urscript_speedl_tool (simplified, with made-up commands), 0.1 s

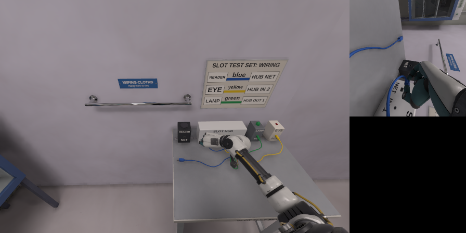R 185 627 559, -2 64 77, -100 0 -3, 3, tips 17 33 107, 19 57 111, 6 45 62, -10 43 56, -22 42 51. Base. Camera 706, 0 62 78, 100 0 0

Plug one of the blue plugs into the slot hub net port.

speedl(in_tool([-0.015, 0.000, 0.016, 0.00, 0.00, 0.00]), a=5)
rq_move(255)
set_thumb([-0.007, -0.038, 0.030])
set_index([-0.010, 0.031, 0.041])
set_middle([0.000, 0.000, 0.000])
set_ring([0.000, 0.000, 0.000])
set_little([0.000, 0.000, 0.000])
set_base([0.000, 0.000, 0.00])
